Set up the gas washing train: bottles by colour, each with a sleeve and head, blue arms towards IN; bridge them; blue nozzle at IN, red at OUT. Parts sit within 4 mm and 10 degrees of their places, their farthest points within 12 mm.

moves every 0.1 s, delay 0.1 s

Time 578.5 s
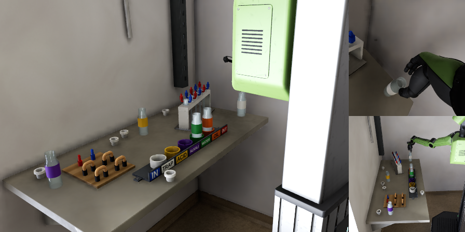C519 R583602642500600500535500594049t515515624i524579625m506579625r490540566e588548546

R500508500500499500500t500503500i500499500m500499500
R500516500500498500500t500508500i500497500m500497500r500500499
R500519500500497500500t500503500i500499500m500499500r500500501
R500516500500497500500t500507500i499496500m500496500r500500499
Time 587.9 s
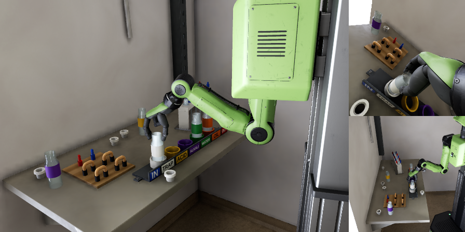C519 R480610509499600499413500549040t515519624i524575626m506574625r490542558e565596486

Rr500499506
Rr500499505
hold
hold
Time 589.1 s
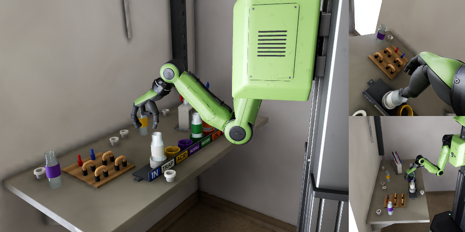C519 R466598505500600500407500535049t515515624i524579625m506579625r490540566e544594483

R448502486500486500500
R448503485500487501500
R448503485500488501500
R448503485500489501500
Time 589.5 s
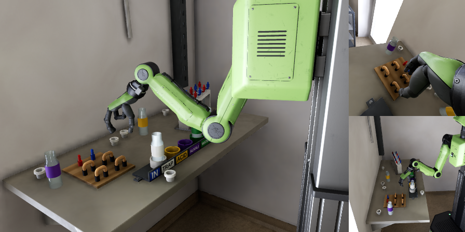C519 R445599498501600500401501517049t515515624i524579625m506579625r490540566e527589477

R448503485500490501500
R448503485500491501500
R448503485500492500500
R448503485500493500500
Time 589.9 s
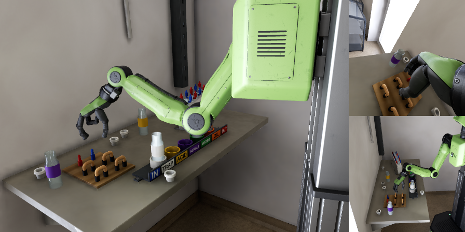C519 R426600492500600500400500504049t515515624i524579625m506579625r490540566e515582476

R449503485500494501500
R451503486500495501500
R455503488500497501500
R460503489500498501500
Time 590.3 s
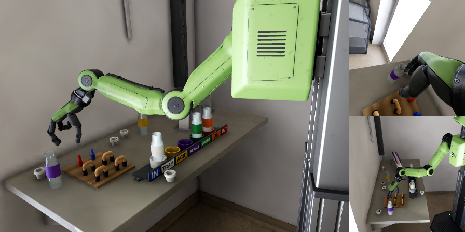C519 R403601485501600500400501495049t515515624i524579625m506579625r490540566e497565476

R468502491
R477501494
R488501497
R496501499
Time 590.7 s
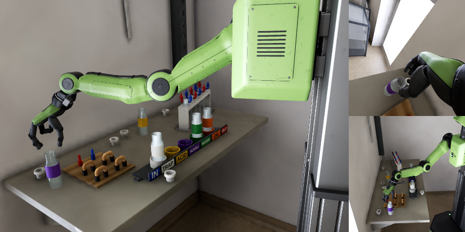C519 R392602481501600500400501494049t515515624i524579625m506579625r490540566e489554477

hold
hold
R500509501500501501500t500501500
R501517501t501506500i500497500m500497500r500500499
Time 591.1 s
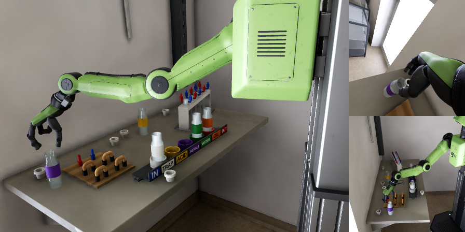C519 R392602481500600500400500494049t515515624i524579625m506579625r490540566e489554477

R501520500499501500500t500502500r500501500
R500517500500501500500t500505500r500500499
R500513500500501500500t500499500r500500501
R501511500
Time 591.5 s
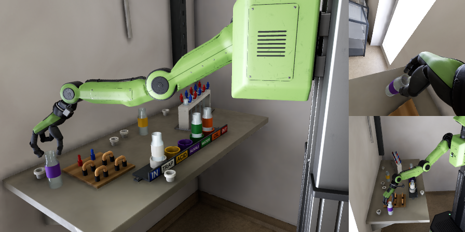C519 R392610482500600500400500496042t515519624i524576626m506576625r490540566e489554478

R500506500
hold
R500500500r500500499
Rt500504500i500495500m500496500
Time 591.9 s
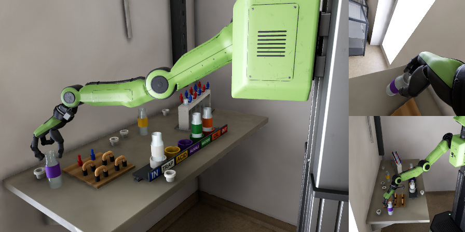C519 R392612482500600500400500496044t515517624i524576626m506576625r490540567e489553478

Rt500511500i500488500m500488500
Rt500511500
Rt500508500i500494500m500494500
Rt500504499i499498499m500498499
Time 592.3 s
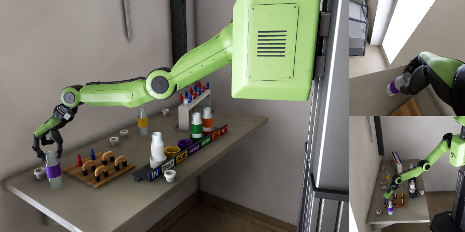C519 R393612482500600500400500496030t515523625i524568626m506568626r490540566e489554478

Rt501513497i499494498m500494497r500501498
Rt502521494i498490497m500490496r500500497
Rt502523493i498489496m500489495r500500497
Rt502523493i498487496m499488495r500500497
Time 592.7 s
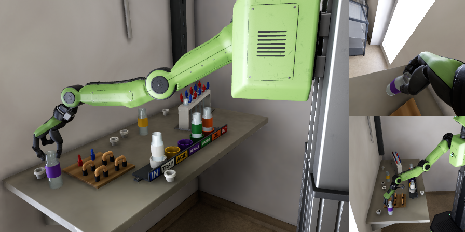C519 R393612482500600500400500496029t515524624i524568625m506568626r490540563e489554478

Rr500500497
Ri499487497m500488496r500500497
Rr500500497
hold
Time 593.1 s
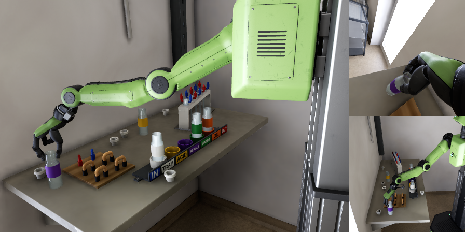C519 R393612482500600500400500496028t515524624i524567625m506568625r490540560e489554478

R500498500r500501498
R500489500
R500479500500499500500
R500475500r500501499
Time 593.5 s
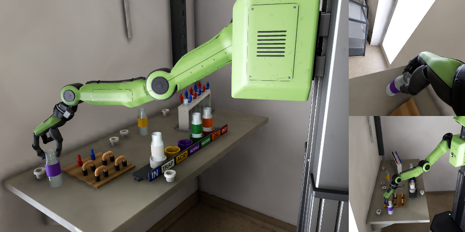C519 R393608482500600500400500496028t515524624i525567625m507568625r490541557e489554478

R500478499
R500486500
Rr499501499
hold
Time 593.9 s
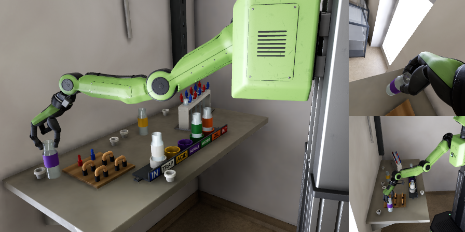C519 R393602482500600500400500495028t515524624i525567625m507568625r490542556e489554477

R500500500
R500499500
R500494500e500495500
R500486500e500487500
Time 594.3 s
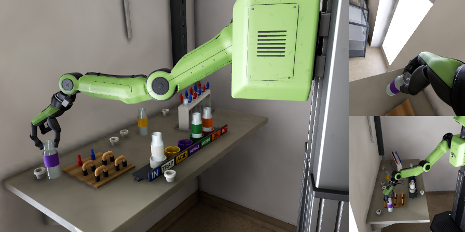C519 R393602482500600500400500495028t515524624i525567625m507568625r489543556e489554477

R500480499e500480500
R500480499e500479500
R501485499e500484500
hold
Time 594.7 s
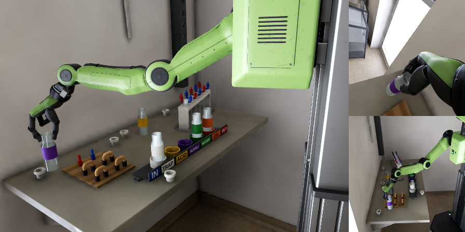C519 R393594481500600500400500495028t515524624i525567625m507568625r489543556e489546477

hold
hold
hold
hold
R510499505
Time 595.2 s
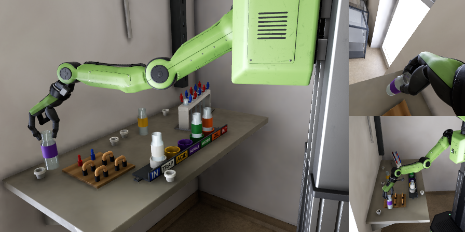C519 R393594482500600500400500495028t515524624i525567625m507568625r489543556e489546477

R521499510501501500500
R532500516500503500500
R539499519500505500500
R545500522500506500500
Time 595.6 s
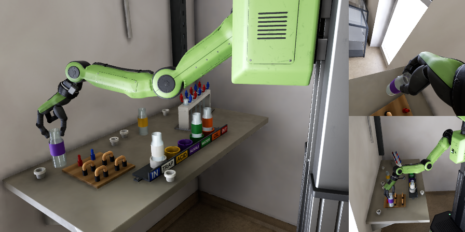C519 R400593486500600500400500497028t515524624i525567625m507568625r489543556e495555477

R547500523500508500500
R548500524500509499500
R548500524500510499500
R548501524500512499500
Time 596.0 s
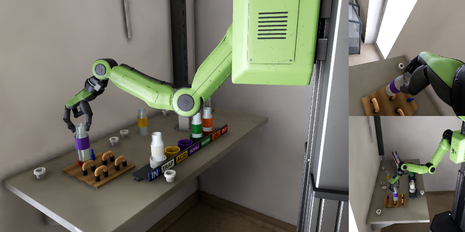C519 R419593495499600500400499508028t515524624i525567625m507568625r489543556e510569478

R548502524500513500500
R548502525500514500500
R548502525500515499500
R548502525500516499500
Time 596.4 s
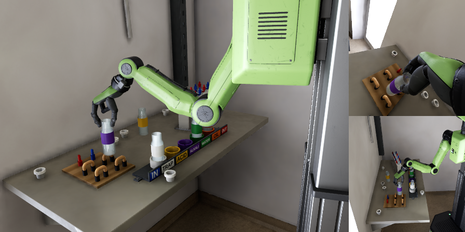C519 R439594506499600500403499526028t515524624i525567625m507568625r489543556e525579483

R548503524500516499500
R547503524500517499500
R547503524500518499500
R546504523500518500500
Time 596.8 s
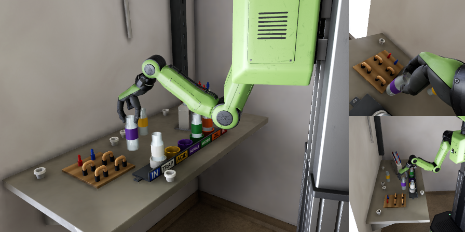C519 R461595518500600500414500551028t515524624i525567625m507568625r489543556e546584494

R545504522500518500500
R542503522500518499500
R540503521500518499500
R538503519500518500500
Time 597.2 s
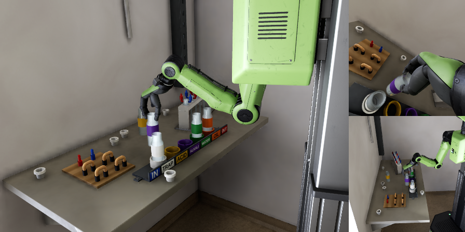C519 R477596526500600500428500569028t515524624i525567625m507568625r489543556e559583502

R537503518500519500500
R534502517500519500500
R531502516500518499500
R528502514500518499500
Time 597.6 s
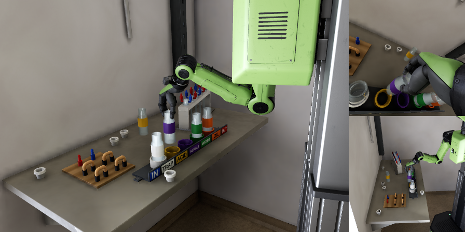C519 R492598535499600500449500586028t515524624i525567626m507568625r489543556e574578512

R526502513500518499500
R523501511500517500500
R519501509500515500500
R511500506500509500500
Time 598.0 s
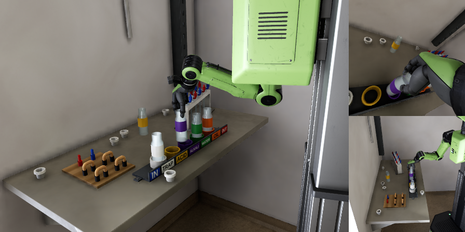C519 R504599541500600500475500597028t515524624i525567626m507568625r489543556e582572519

R504500502
hold
hold
R500505501500499500500t503524493
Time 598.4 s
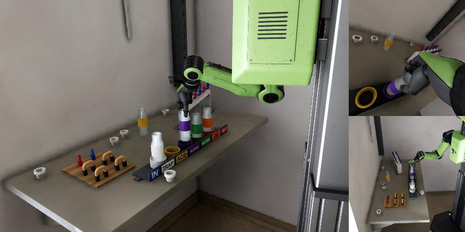C519 R506599542500600500480500598028t515524624i525567626m507568625r489543556e582572519

R499512502500497500500
R500515501500495500500
R500513500500495500500
R500512499500495500500
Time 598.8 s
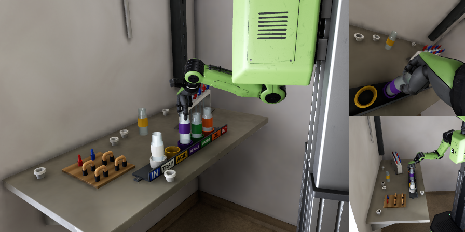C519 R506604543500600500475500597028t516524624i525567626m507567625r489543556e585572518

R500512499500494500500
R500513499500494500500
R500511500500495500500
R500507500500497500500
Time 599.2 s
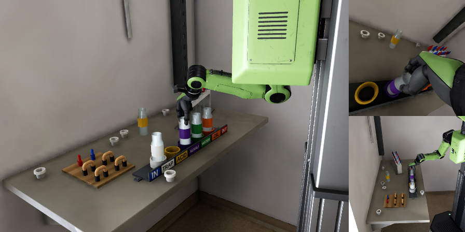C519 R506608542500600500468500595028t516524624i525567626m507567625r489543556e587572517

hold
hold
hold
R500500500t500512497i499494498m500494498
R500499500500501500500t501500500i500500501m500499500
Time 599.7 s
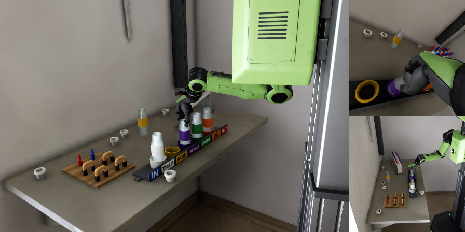C519 R506610542500600500466500594028t516524624i525567626m507567625r489543556e588571517

Rt500499500i500502500m500501500
Rt500498500i500503500m500503500
Rt500497500i500504500m500504500
Rt500494500i500507500m500507500r500499502
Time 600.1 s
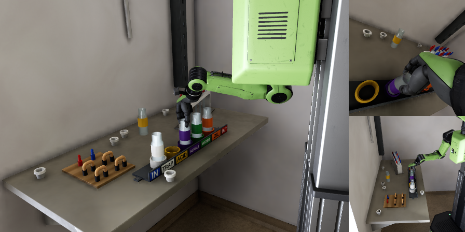C519 R506610542500600500467500594034t516521624i525570626m507570626r489543556e588572517

Rt499496500i499505500m500505500r501498506
Rt499499500r501497507
R500497500500502500500r501498506
R500487499500506500500r500500504
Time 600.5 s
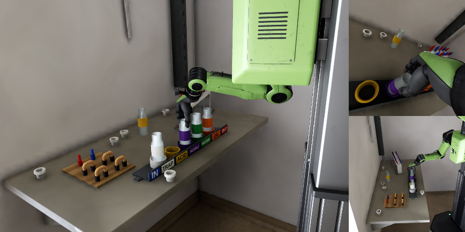C519 R506610542500600500467500594043t516518625i524575626m507576626r490540562e588572517

R499477500500509500500r500500503
R497472502500511500500
R493475508500512500500t500496500i500504500m500504500
R484483517500510500500
